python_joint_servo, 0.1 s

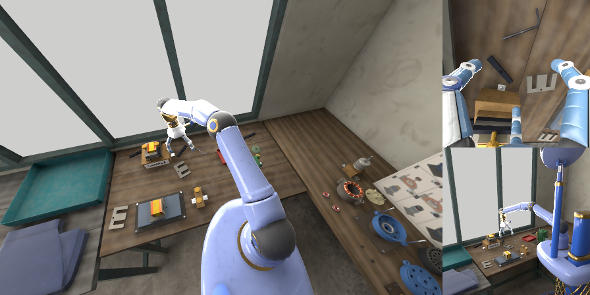R joints -15 64 41 55 -38 79 -126, 566 304 96, -8 -9 -99, -99 9 7, 127, tips 0 -71 146, 62 36 146, -62 36 146. Torso joints 537. Base. Camera 15 143 754, 61 -7 -79, -11 -99 0
arm.servo_j([-0.255, 1.123, 0.715, 0.956, -0.671, 1.376, -2.201])
arm.gripper.move(0.127)
arm.move_thumb(0.000, -0.071, 0.146)
arm.move_index(0.062, 0.036, 0.146)
arm.move_middle(-0.062, 0.036, 0.146)
torso.move(0.537)
base.move(0.000, 0.000, 0.000)

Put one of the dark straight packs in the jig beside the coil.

arm.servo_j([-0.261, 1.180, 0.703, 0.924, -0.702, 1.344, -2.285])
